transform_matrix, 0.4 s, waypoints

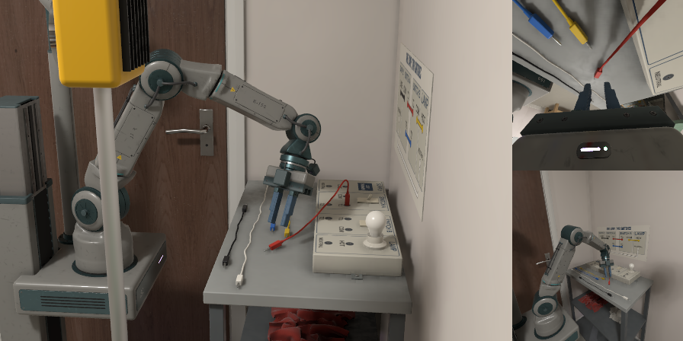R 509 -59 928, -23 -38 -90, 87 -50 -1, 24. Base. Camera 595 -1491 1482, -9 95 -29, 100 10 0
matrix: 0.443 0.867 -0.229 0.509 0.779 -0.498 -0.381 -0.059 -0.445 -0.009 -0.896 0.928; gripper: 0.024
base: 0.000 0.000 0.000

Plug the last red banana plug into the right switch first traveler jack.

matrix: 0.422 0.876 -0.235 0.507 0.777 -0.483 -0.405 -0.060 -0.468 -0.011 -0.884 0.920
